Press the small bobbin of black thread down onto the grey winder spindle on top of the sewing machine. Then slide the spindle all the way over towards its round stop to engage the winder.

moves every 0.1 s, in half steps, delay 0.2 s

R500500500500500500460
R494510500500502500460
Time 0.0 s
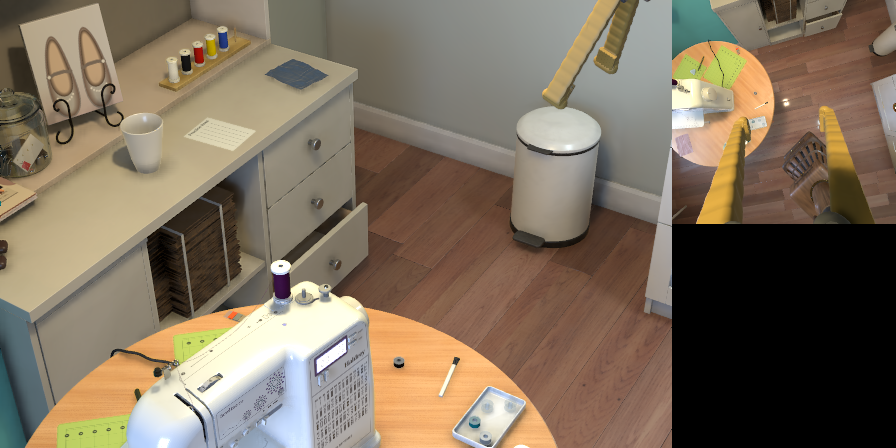C536 R591726650476596515565505576140

R484526500500504500460
R470548500500506498500
R456566499500506498460
R446580497502508498460
R444588497502510498460
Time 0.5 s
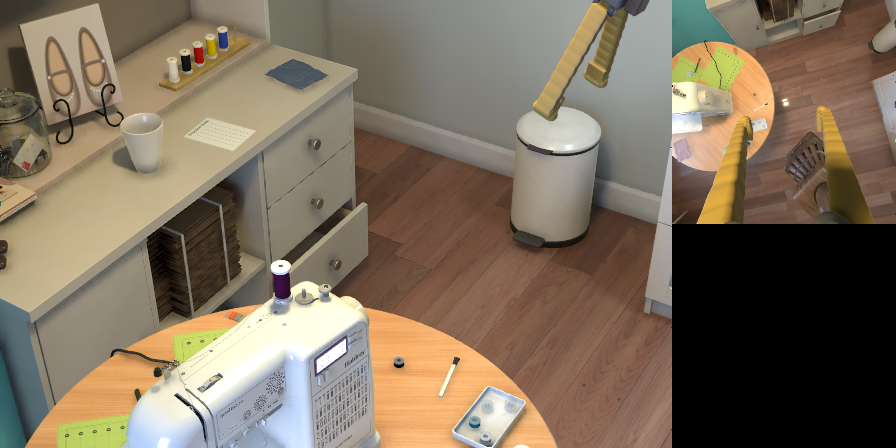C536 R583738649478596516568503573118

R442592497500510500460
R442594497500508500460
R442594497502508500460
R442592495502508500460
R442592495500508500460
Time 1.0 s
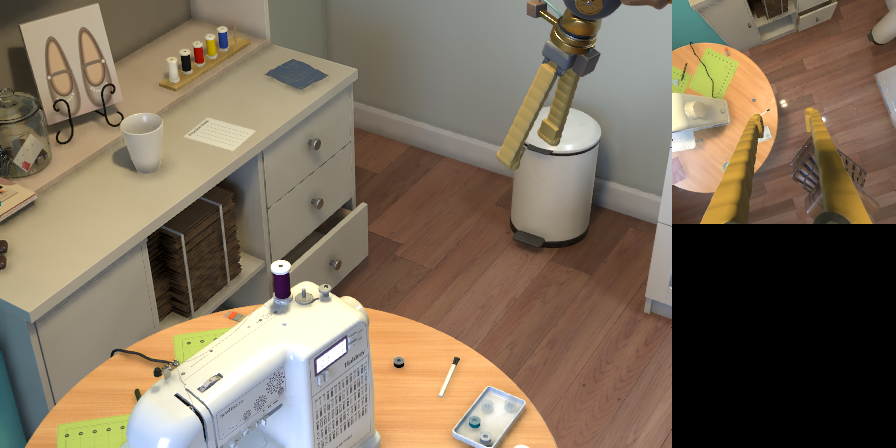C536 R567763648481596520574501567073

R442592495500508500464
R442594495502508500500
R442594493502506500500
R442592491500506502500
R444592493500506502500
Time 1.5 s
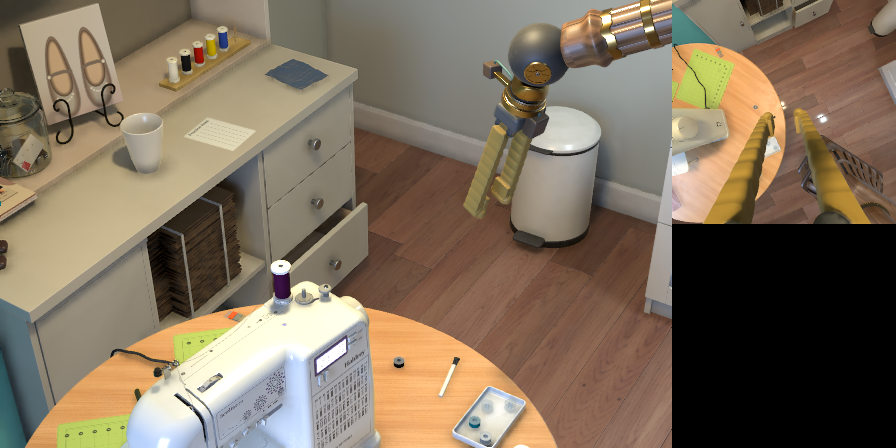C536 R553786647484596522579499562033

R444594493500506502500
R442594491500506502500
R442592489500506502500
R442592489500506502500
R442594489500504502500
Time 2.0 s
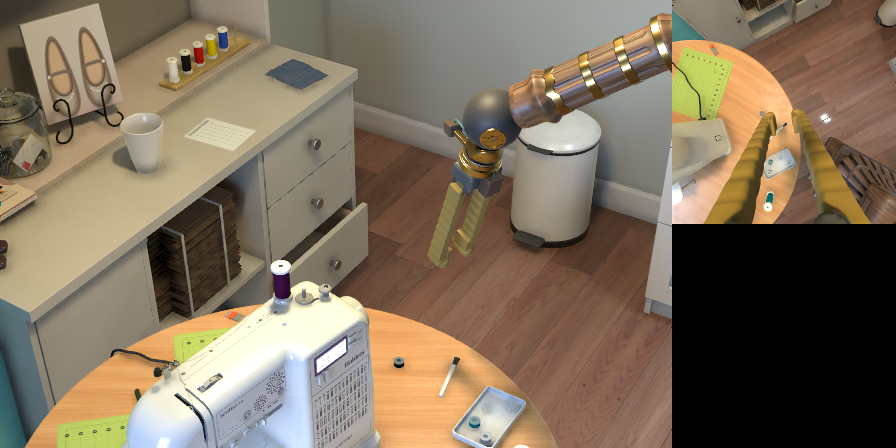C536 R536814644485596523583499556032

R444594489500504502500
R446594489500504502500
R448594489500504502500
R456592491500504502500
R466584492498504502500
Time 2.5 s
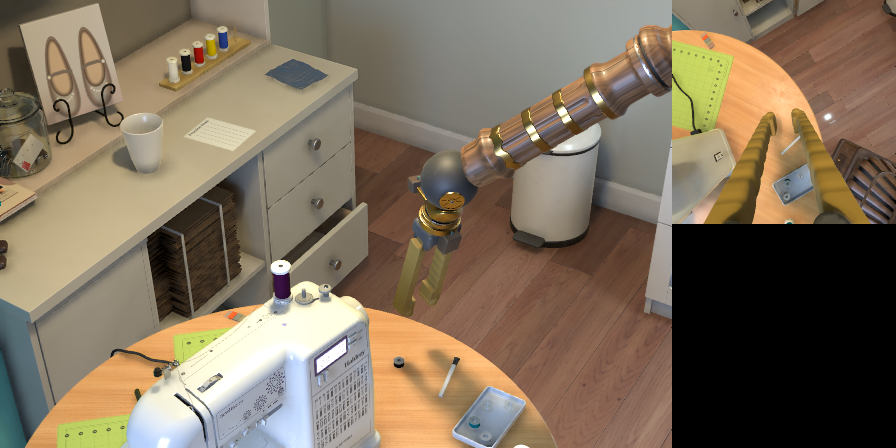C536 R522837641486596524585499553032

R476564494
R486546496500502502500
R494524498
R500510498
hold
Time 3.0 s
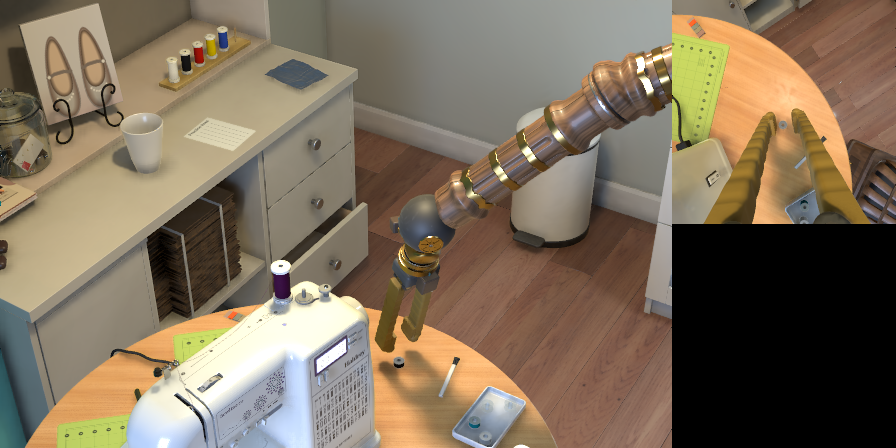C536 R517853640486596524586499551032

R500498500
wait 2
R500502500
R498512498
R496524496
R494532496498500500500
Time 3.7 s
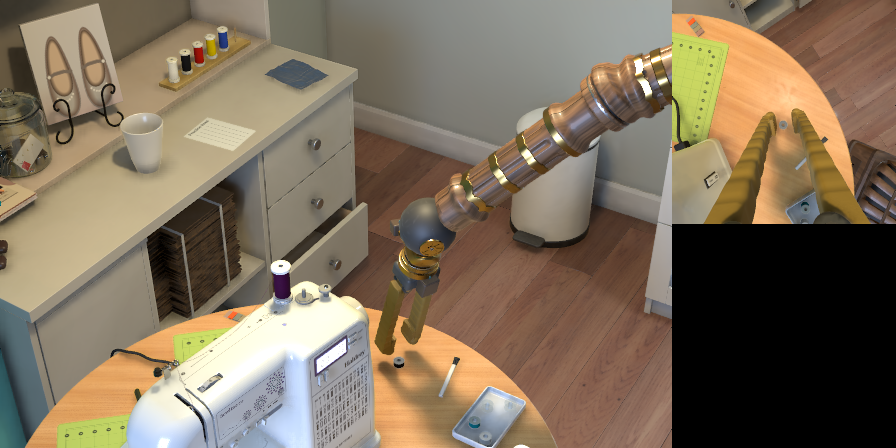C536 R517854640486596524586500551032

R496536496
R500530498
R500518500
R500508500
R500506500
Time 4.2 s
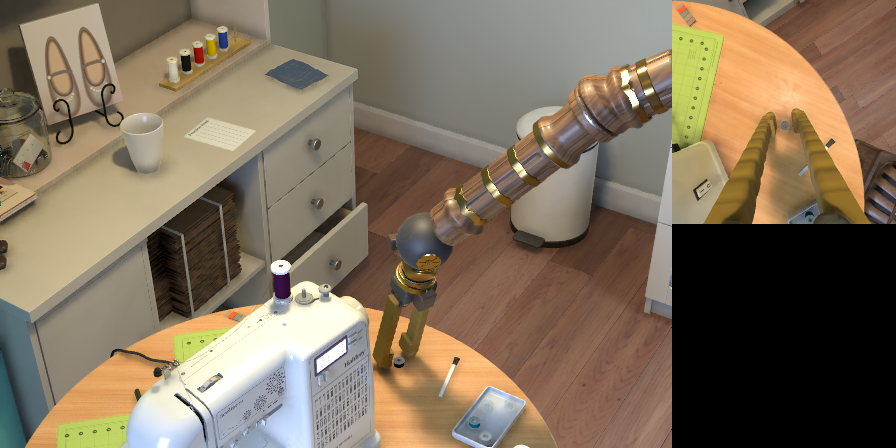C536 R516862639486596523586500551032

hold
hold
R500500500500500500485
hold
hold
hold
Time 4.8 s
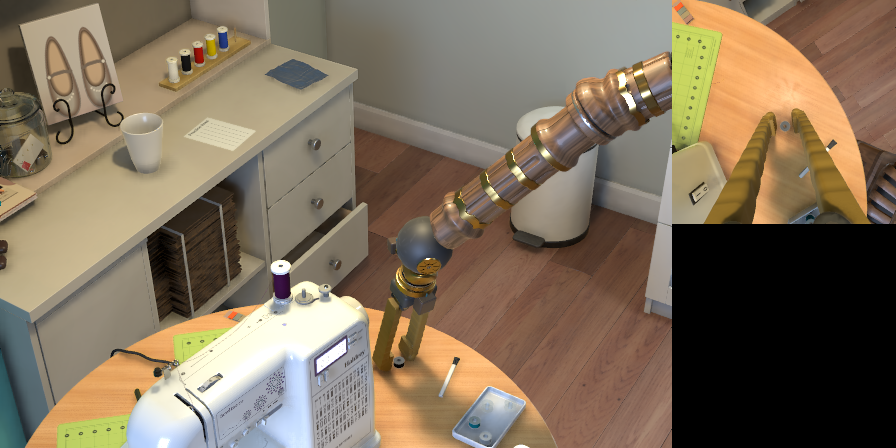C536 R516863639486596523586500551032

hold
hold
hold
hold
R500482500500502500500
R500464500500504500500
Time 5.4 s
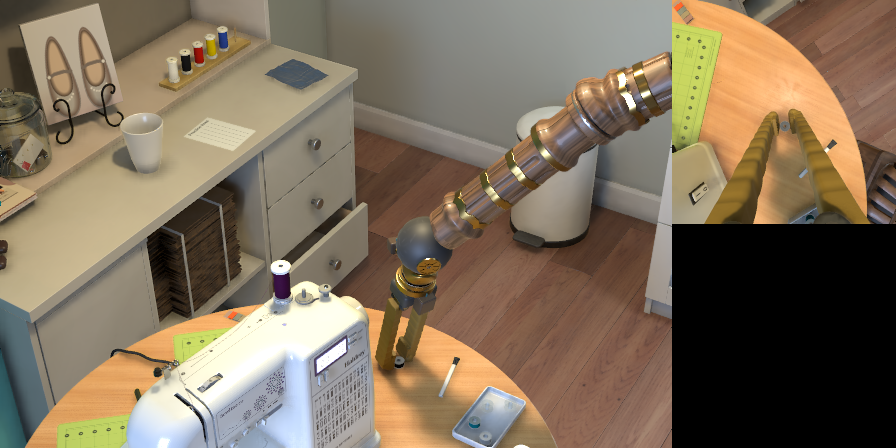C536 R516863639486596523586500551020

R500446500500514500500
R502438498500526500500
R500432498500534500500
R500430496500536500500
R498428494500538500500
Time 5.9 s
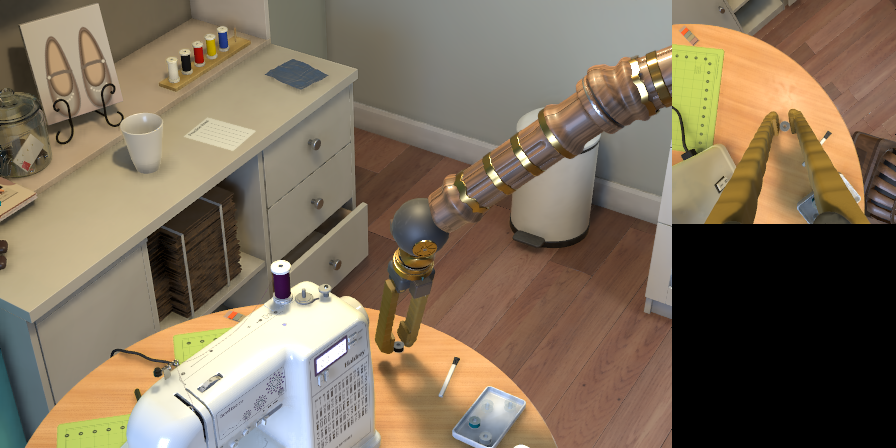C536 R516849639490596525594501535020

R498430494500538498500
R498432492500538498500
R498432490500538498500
R496434488502538500500
R494436488502536500500
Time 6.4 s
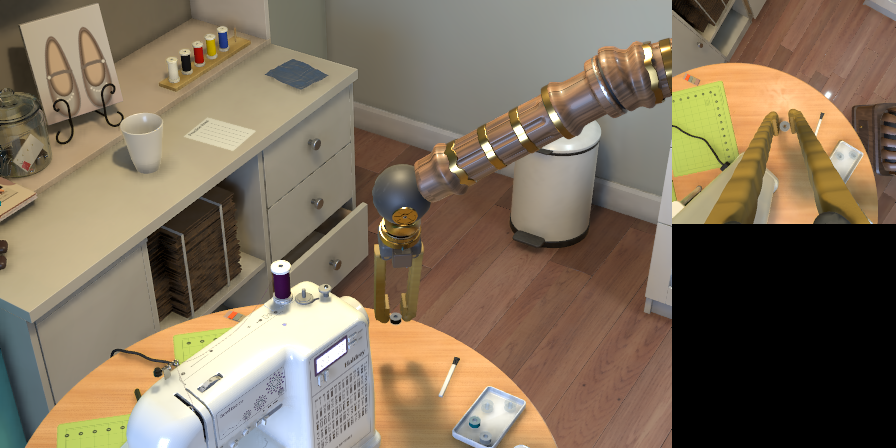C536 R515830637500596527600500501020

R494438486500536498500
R494438486500538498500
R494440484500538500500
R492440482500538500500
R492442480500536498500
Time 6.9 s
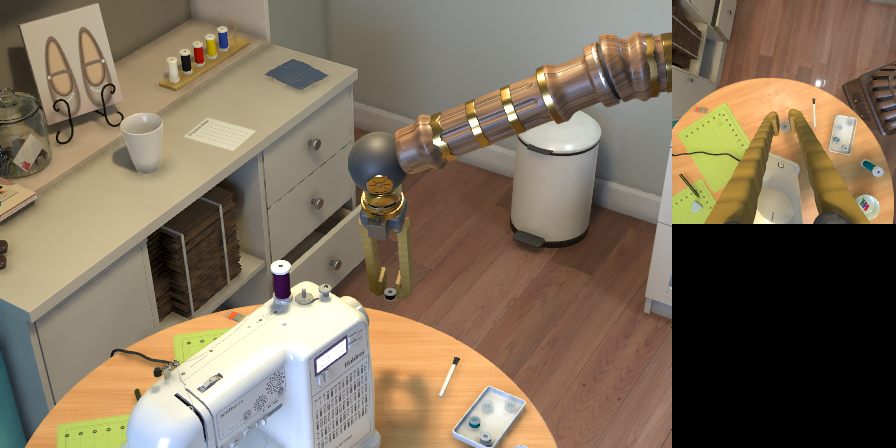C536 R514812632509596525593501463020

R490442478500536498500
R490442478500538500500
R490442476500538500500
R488444476498538498500
R486444474498536498500
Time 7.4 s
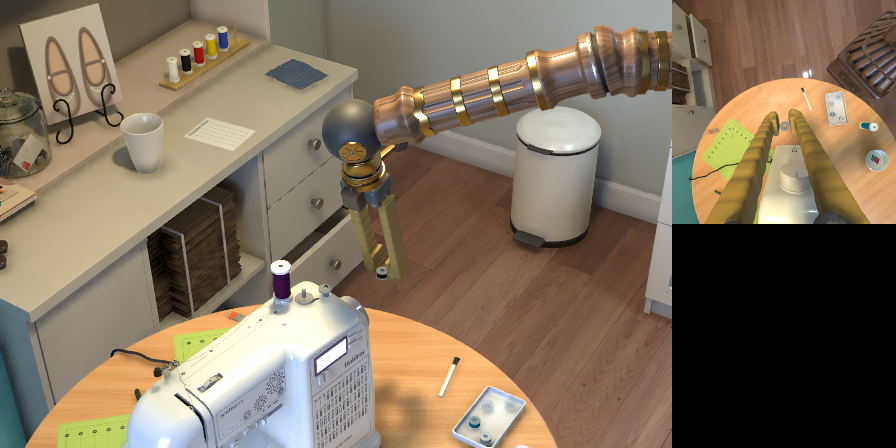C536 R511796626518596521575500434020

R484446472500536498500
R484446470500538500500
R482446468500538500500
R482446466500538500500
R478450464500538498500
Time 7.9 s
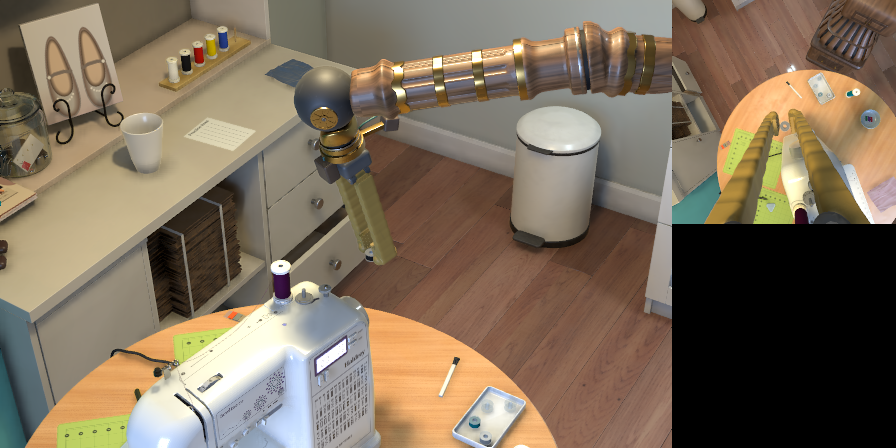C536 R507782619523596514551500414020

R476450462498538498500
R474454458498536498500
R471456452500536500500
R467462446500538500500
R463468444498538498500
